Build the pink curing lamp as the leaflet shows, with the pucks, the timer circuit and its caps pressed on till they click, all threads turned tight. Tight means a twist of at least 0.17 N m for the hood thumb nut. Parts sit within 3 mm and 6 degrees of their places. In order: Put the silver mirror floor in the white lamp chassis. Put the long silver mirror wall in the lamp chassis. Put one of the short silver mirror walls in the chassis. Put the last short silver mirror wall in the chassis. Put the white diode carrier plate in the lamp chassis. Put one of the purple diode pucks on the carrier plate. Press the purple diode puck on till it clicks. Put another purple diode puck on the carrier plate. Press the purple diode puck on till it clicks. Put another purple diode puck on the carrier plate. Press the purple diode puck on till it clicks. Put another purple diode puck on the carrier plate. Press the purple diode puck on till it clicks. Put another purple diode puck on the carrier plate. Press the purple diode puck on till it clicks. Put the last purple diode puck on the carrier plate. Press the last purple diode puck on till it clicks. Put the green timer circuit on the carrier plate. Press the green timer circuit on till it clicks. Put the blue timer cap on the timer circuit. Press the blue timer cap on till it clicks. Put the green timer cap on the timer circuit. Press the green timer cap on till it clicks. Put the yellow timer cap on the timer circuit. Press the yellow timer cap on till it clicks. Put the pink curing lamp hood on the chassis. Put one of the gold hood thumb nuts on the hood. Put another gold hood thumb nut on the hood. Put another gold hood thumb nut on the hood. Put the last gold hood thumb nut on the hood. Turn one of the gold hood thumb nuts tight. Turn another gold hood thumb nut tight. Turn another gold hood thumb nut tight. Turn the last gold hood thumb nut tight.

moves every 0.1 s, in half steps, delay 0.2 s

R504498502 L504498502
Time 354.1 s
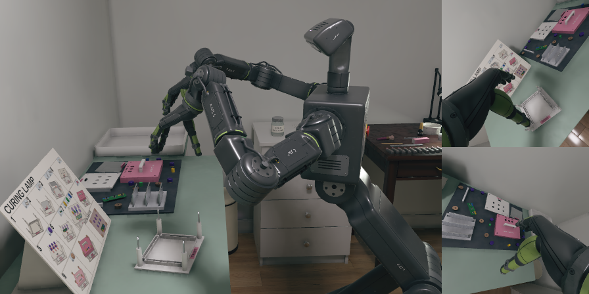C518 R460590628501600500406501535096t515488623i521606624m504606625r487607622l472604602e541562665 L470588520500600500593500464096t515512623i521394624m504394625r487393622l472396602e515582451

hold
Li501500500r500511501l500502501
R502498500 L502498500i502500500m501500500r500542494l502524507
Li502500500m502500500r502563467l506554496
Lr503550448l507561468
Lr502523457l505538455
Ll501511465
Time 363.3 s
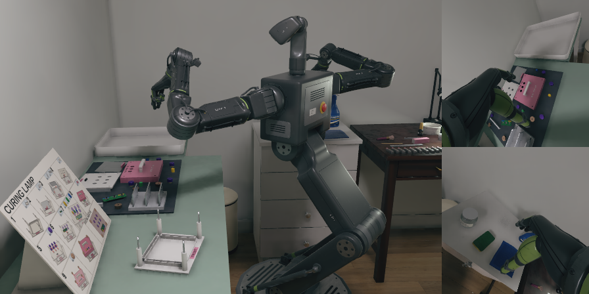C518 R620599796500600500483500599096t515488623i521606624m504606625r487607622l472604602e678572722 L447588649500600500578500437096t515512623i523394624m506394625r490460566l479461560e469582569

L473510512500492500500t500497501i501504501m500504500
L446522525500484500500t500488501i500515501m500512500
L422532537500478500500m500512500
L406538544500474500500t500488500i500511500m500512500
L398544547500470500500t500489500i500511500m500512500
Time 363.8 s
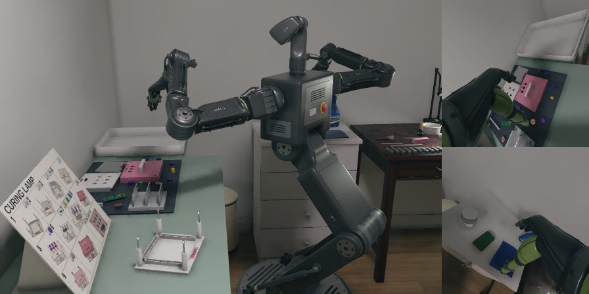C518 R621599796500600500483500599096t515488623i521606624m504606625r487607622l472604602e678572722 L440591652500600500583500444086t515505625i523405626m506402625r490460566l479461560e465585576

L393546549500468502500t500487500i500512500m500512500
L391544549500468502500t500487500i500511500m500512500
L393544549500468502500t500489500i500512500m500512500
L395546549500468504500t500490500i500512500m500512500e481504583
L404550546500470504500t500491500i500513500m500512500
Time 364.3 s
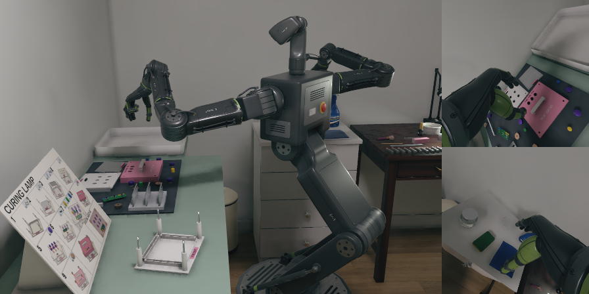C518 R620599796500600500483500599096t515488623i521606624m504606625r487607622l472604602e678572722 L411603666502600500595499469050t515486624i523422626m506420625r490460566l479461560e457591597

L425560532500478504500t500490500i500506500m500512500
L450572520502486502500t500490500i500506500m500505500
L473580510502492502500t500497500i500502500
L490582503t501487496i499510497m500508497r500500498l500500498
L498584500t500497500i500501500m500503500r500500499l500500499
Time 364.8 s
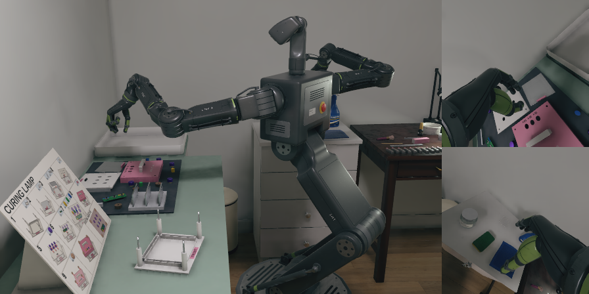C518 R620599796500600500483500599096t515488623i521606624m504606625r487607622l472604602e678572722 L392621676501600500599499490020t515472625i523437626m506436626r490460566l479461560e456595611

L498580498t501487496i499506498m500506498r500500499l500500499
L498564498t499503502i501496501m500498501r500500501l500500501
L500546498
L500524498t499506502i501496501
L500508498
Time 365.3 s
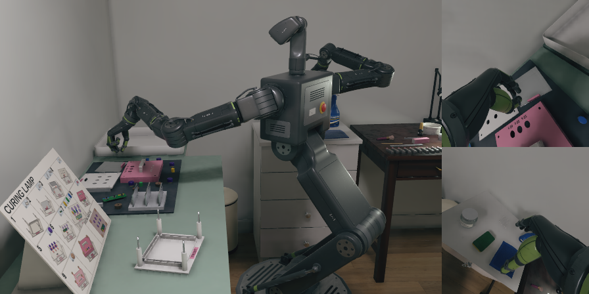C518 R620599796500600500483500599096t515488623i521606624m504606625r487607622l472604602e678572722 L391641676500600500600500490008t515464623i523441625m506441624r490460566l478461559e459604610

hold
hold
L500500498
hold
hold
hold
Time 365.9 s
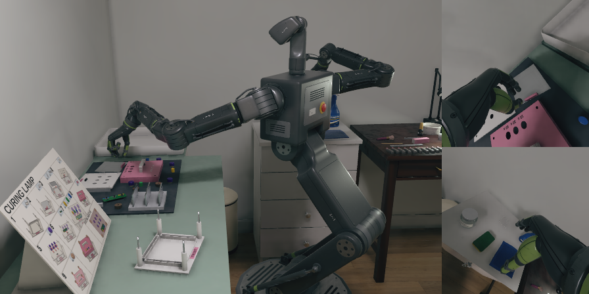C518 R620599796500600500483500599096t515488623i521606624m504606625r487607622l472604602e678572722 L391644676500600500600500490014t515468624i524438625m506439625r490460566l478461560e459604610

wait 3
L500498498
hold
hold
L479514506
L461528513
L463532515500502500500
L475528510
L488526505
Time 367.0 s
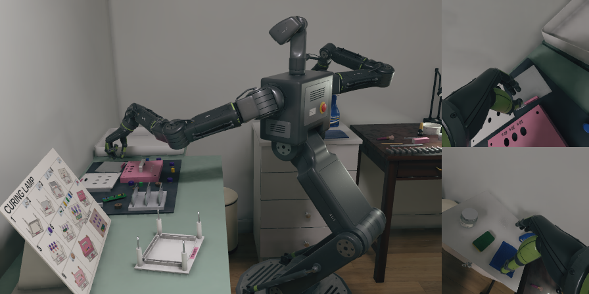C518 R620599796500600500483500599096t515488623i521606624m504606625r487607622l472604602e678572722 L386648678501600500599500490014t515468624i524438625m506439625r490460566l478461560e459604616

L496524500
L502524498e502506500
L500522498e500502500
L494512497
L492502499
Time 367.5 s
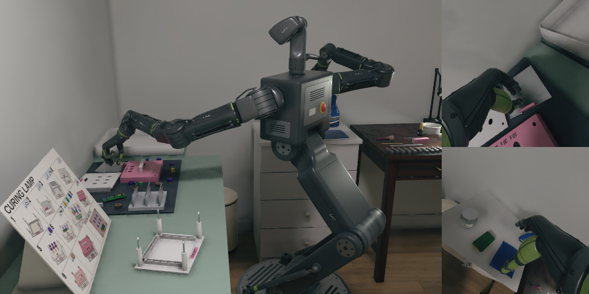C518 R620599796500600500483500599096t515488623i521606624m504606625r487607622l472604602e678572722 L383655679500600500599500489014t515468624i524438625m506439625r490460566l478461560e459606619

L490496501
L490490499
L492478499
L496466500
L506458499
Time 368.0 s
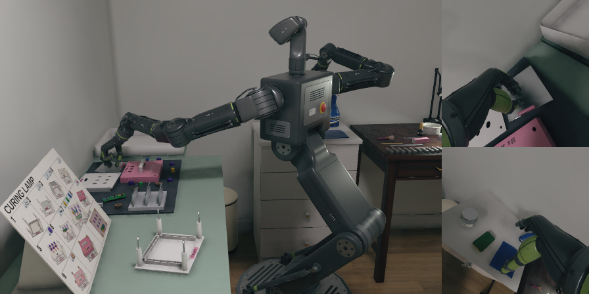C518 R620599796500600500483500599096t515488623i521606624m504606625r487607622l472604602e678572722 L381655679500600500599500489014t515468624i524438625m506439625r490460566l478461560e459604621

L516454495
L527450494
L535450495
L533456495
L526464496
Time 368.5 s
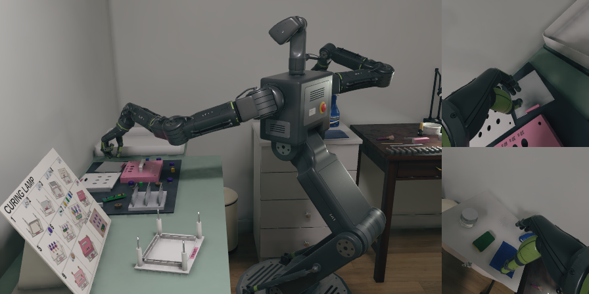C518 R620599796500600500483500599096t515488623i521606624m504606625r487607622l472604602e678572722 L385643679500600500599500489014t515468624i524438625m506439625r490460566l478461560e458602615

L514478499
L504492498
L500498500
hold
hold
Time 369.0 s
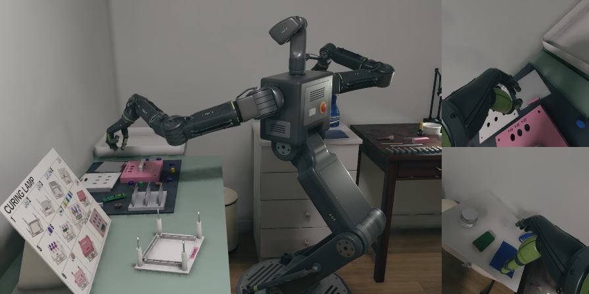C518 R620599796500600500483500599096t515488623i521606624m504606625r487607622l472604602e678572722 L390637678500600500599500489014t515468624i524438625m506439625r490460566l478461560e458601613

hold
L502526498
L504552498
L504560498
L502554498
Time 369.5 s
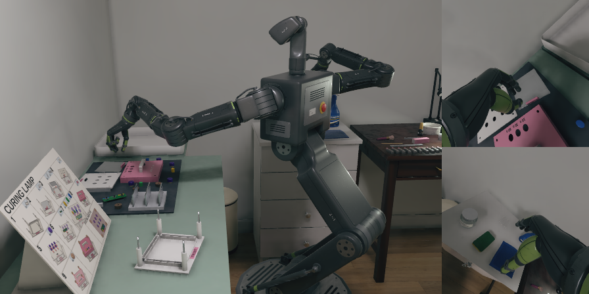C518 R620599796500600500483500599096t515488623i521606624m504606625r487607622l472604602e678572722 L390642679500600500599500489014t515468624i524438625m506439625r490460566l478461560e458603612

L502544498
L502534500e502506500
L500528500
L498524498
L500514498
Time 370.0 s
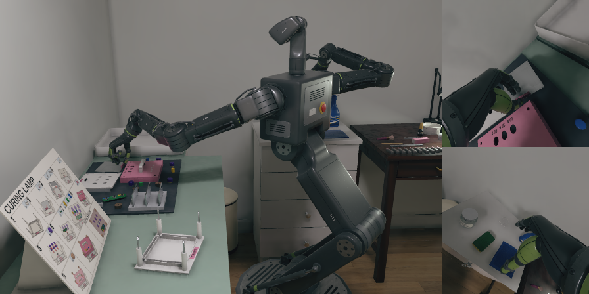C518 R620599796500600500483500599096t515488623i521606624m504606625r487607622l472604602e678572722 L391654679500600500599500489014t515468624i524438625m506439625r490460566l478461560e460607612

hold
hold
Lt500495500i500504500m500504500
hold
Lt500495500i500505500m500504500
Lt500495500i500505500m500504500
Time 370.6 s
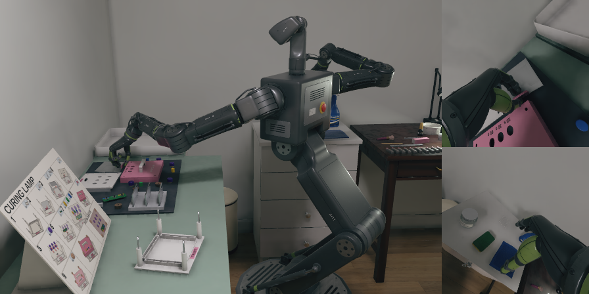C518 R620599796500600500483500599096t515488623i521606624m504606625r487607622l472604602e678572722 L391656679500600501599500489008t515465624i524441625m506442625r490460566l478461560e460608612

Lt500496500i500505500m500504500
Lt500499500i500502500m501500500
Lt503477490i497510495m500510494r500500498l501500499
Lt507458474i495521489m498520487r500500497l501500497
Lt510448458i493528483m497527481
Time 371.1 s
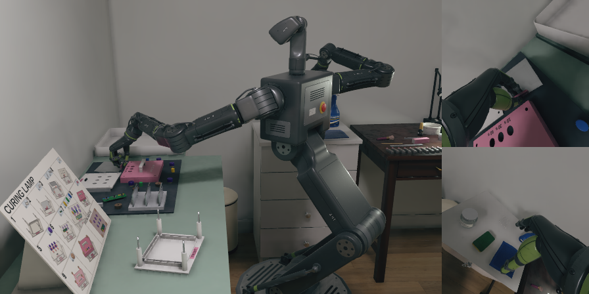C518 R620599796500600500483500599096t515488623i521606624m504606625r487607622l472604602e678572722 L391656679500600500599500489002t515461625i524445625m507444625r490460566l478461560e460608612

L500494500t510450460r500500497l501500497
L500484500t510450460i494529483r500500497
L500468498l501499498
L500450498r500500497l500500498
L500426498
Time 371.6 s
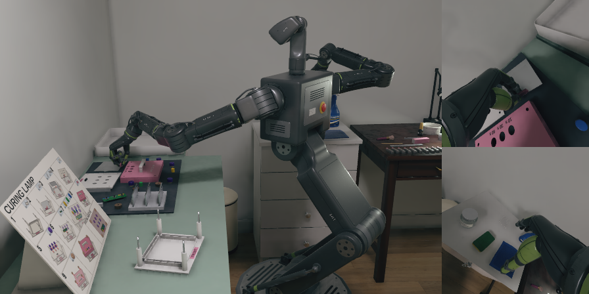C518 R620599796500600500483500599096t515488623i521606624m504606625r487607622l472604602e678572722 L391653679500600500599500489000t515459623i524445625m507445625r490460561l479460555e460607612

L500408496500502498500r500499497l500500498
L508404475500506498500
L521412448500510500500
L531446414500514500500t509451461m497528481r500499498l500499498
L540480391500520500500e525482374
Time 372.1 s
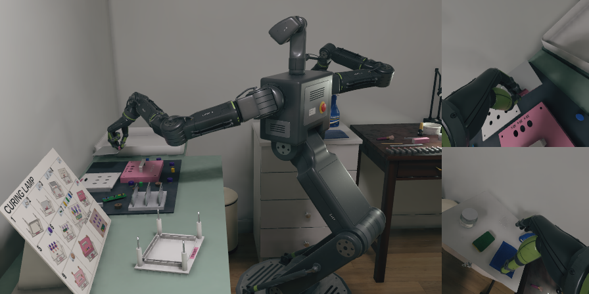C518 R620599797500600500483500599096t515488623i521606624m504606625r487607622l472604602e678572722 L393630673500600500599500485000t515458623i524445625m506445625r490459558l479460553e458599605

L542498381500522500500
L542500383500520498500r499498499l500499499
L544500385500520498500
L544500385500522500500
L544498385500522500500
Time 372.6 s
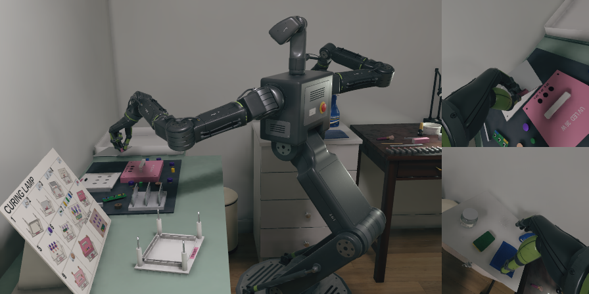C518 R620599796500600500483500599096t515488623i521606624m504606625r487607622l472604602e678572722 L404628642500600500594500467000t515458623i524445625m507445625r490457556l478459551e469591571

L542498385500522498500
L542498385500520498500
L542498387500520500500e589404449
L540498387500520500500
L540498389502520498500
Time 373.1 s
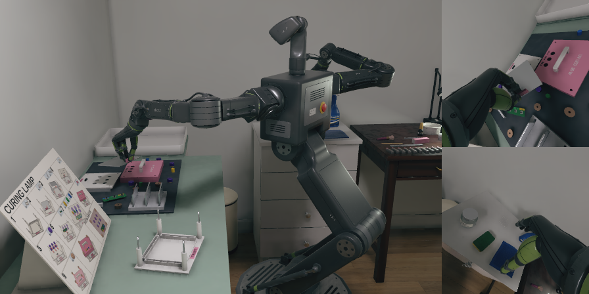C518 R620599796500600500483500599096t515488623i521606624m504606625r487607622l472604602e678572722 L415628611500600500586500448000t515458623i524445625m507445625r490457556l478458550e492565549

L535498401500518498500
L529500416500516500500
L523500438500512500500
L518500457500510498500
L508500479
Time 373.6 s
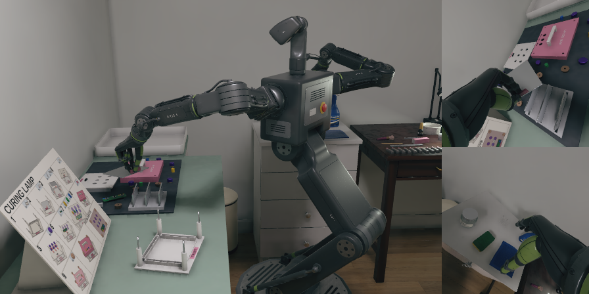C518 R620599796500600500483500599096t515488623i521606624m504606625r487607622l472604602e678572722 L424628585499600501577501436000t515458623i524445625m507445625r490457556l478458550e509559542

L501500494498502500500
hold
hold
L500498502
hold
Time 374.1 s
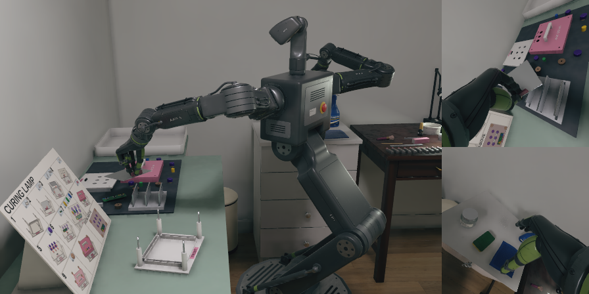C518 R620599796500600500483500599096t515488623i521606624m504606625r487607622l472604602e678572722 L425628582500600500575500434000t515458623i524445625m507445625r490457556l478458550e511559541

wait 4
L497498506
hold
Lt509452462i493530482m497528480
hold
hold
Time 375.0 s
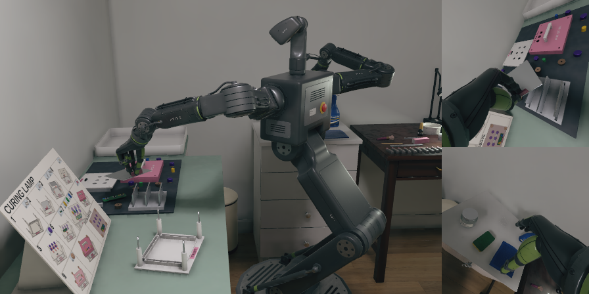C518 R620599796500600500483500599096t515488623i521606624m504606625r487607622l472604602e678572722 L425628583500600500575500434000t515458623i524445625m507445625r490457556l478458550e510559541

B500500503
B500500513
B500500528
B499500543
B499500554
B499499562
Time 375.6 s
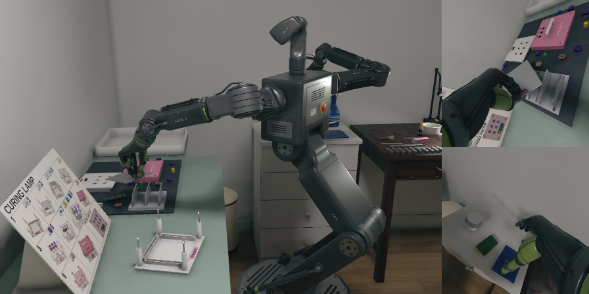C518 R609599799500600500476500597096t515488623i521606624m504606625r487607622l472604602e672572730 L431628571500600500580500440000t515458623i524445625m507445625r490457556l478458550e519559537

B499499568
B499499571
B499500571
B499500567
B500500560
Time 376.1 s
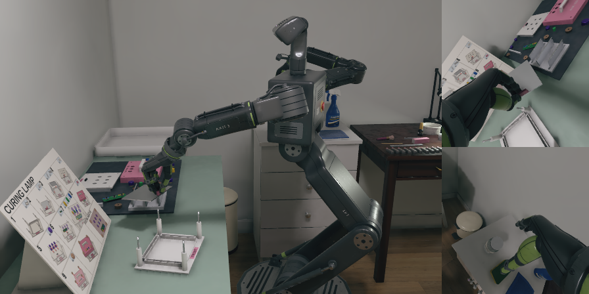C518 R571599803500600500452500588096t515488623i521606624m504606625r487607622l472604602e650572752 L457628537500600500593500463000t515458623i524445625m507445625r490457556l478458550e551559526

B500499550
B500499539
B499500525
B500500511
hold
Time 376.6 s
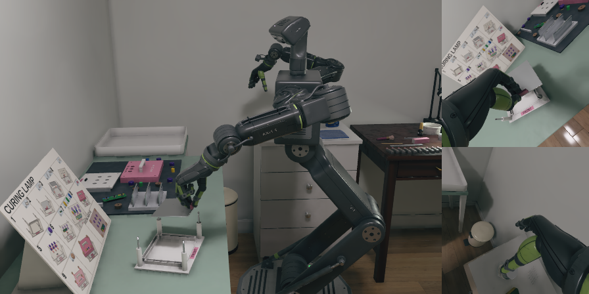C518 R545599800500600500437500578096t515488623i521606624m504606625r487607622l472604602e631572763 L479628518500600500598500479000t515458623i524445625m507445625r490457556l478458550e574559524

hold
hold
hold
hold
L487496483502500504500
L477496464503500510500
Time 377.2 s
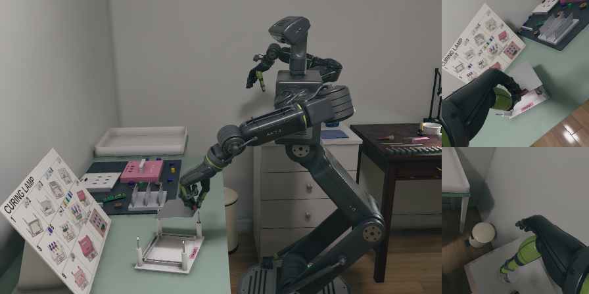C518 R544599799500600500437500578096t515488623i521606624m504606625r487607622l472604602e631572763 L480628518500600500598500480000t515458623i524445625m507445625r490457556l478458550e574559524

L472500453503500512500t509452463m497529480
L472506455503500512500
L482516470501500508500
L493524489500498504500
L496516500
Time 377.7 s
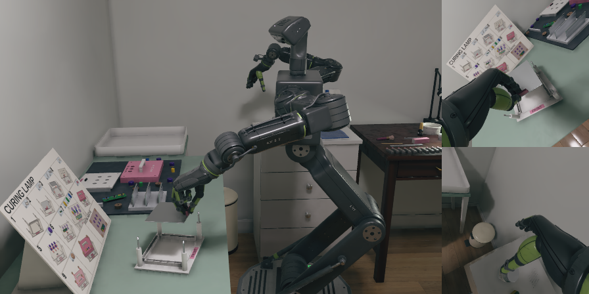C518 R544599799500600500437500578096t515488623i521606624m504606625r487607622l472604602e631572763 L474628508491600503597510480000t515459623i524445625m506445625r490457556l478458550e571567522

L498504502
hold
hold
hold
L502502498494500497500
L506510497488500495500
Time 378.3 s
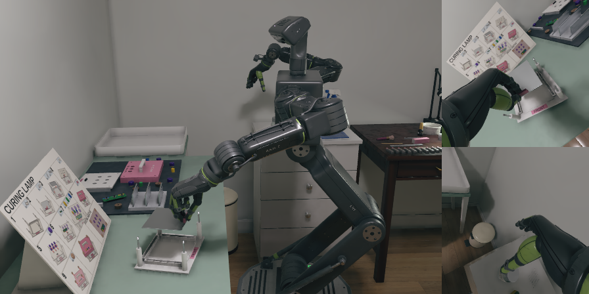C518 R545599799500600500437500578096t515488623i521606624m504606625r487607622l472604602e631572763 L473631507490599503598511481000t515459623i524445625m506445625r490457556l478458550e570567522

L506528499
L502546500496500498500
L500558500
L498560500
L498548502
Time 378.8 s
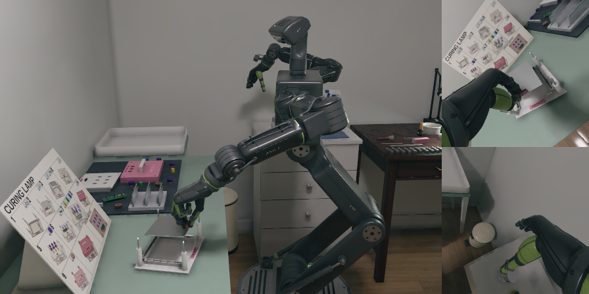C518 R545599799500600500437500578096t515488623i521606624m504606625r487607622l472604602e631572763 L475639506492600497598507480000t515459623i524445625m506445625r490457556l478458550e568568521

L498532502
L498516502
hold
hold
hold
